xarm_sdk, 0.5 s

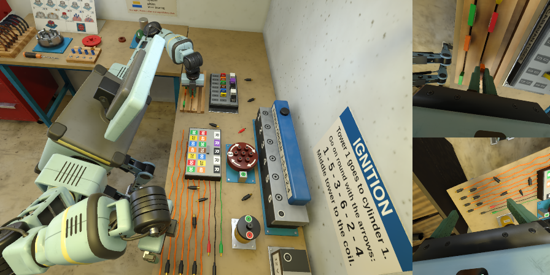R 440 -372 268, 0 0 -100, 0 100 0, 110. L 371 377 62, 1 0 -100, 98 18 0, 8. Base. Camera 543 -495 912, -5 58 -81, 98 17 6
right.set_servo_cartesian([440.3, -372.2, 268.4, -180.0, 0.0, 180.0])
right.set_gripper_position(850)
left.set_servo_cartesian([370.5, 377.4, 61.9, 179.7, 0.2, 100.3])
left.set_gripper_position(58)
base.move(0.0, 0.0, 0.0)

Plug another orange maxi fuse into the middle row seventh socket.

right.set_servo_cartesian([440.4, -372.5, 268.3, -180.0, 0.0, 180.0])
left.set_servo_cartesian([466.2, 386.5, 99.3, 180.0, 0.2, 150.7])
left.set_gripper_position(0)
